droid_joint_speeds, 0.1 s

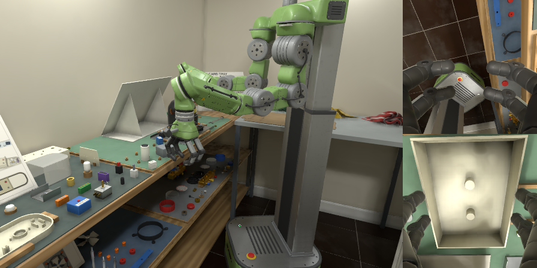R joints 37 3 68 38 127 139 -60, 469 -487 877, 0 0 -100, -87 50 0, 112, tips 18 -64 146, 18 65 146, -18 65 146, -18 -64 147. L joints 26 -5 77 37 127 141 -125, 495 389 884, 1 -2 -100, 71 -71 2, 35, tips 18 26 131, 18 -25 131, -18 -26 131, -18 25 130. Torso joints 668. Base. Camera 525 1252 1248, -10 -95 -29, -100 9 2

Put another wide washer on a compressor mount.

[-0.03, 0.13, 0.03, -0.08, -0.12, 0.17, 0.16, 0.23, 0.000, 0.067, 0.017, 0.000, -0.150, 0.016, 0.000, -0.151, 0.015, 0.000, 0.157, 0.017, 0.00, 0.00, 0.00, 0.00, 0.00, 0.00, 0.00, 0.72, 0.000, 0.000, 0.000, 0.000, 0.000, 0.000, 0.000, 0.000, 0.000, 0.000, 0.000, 0.000, 0.000, 0.000, 0.000, 0.00]
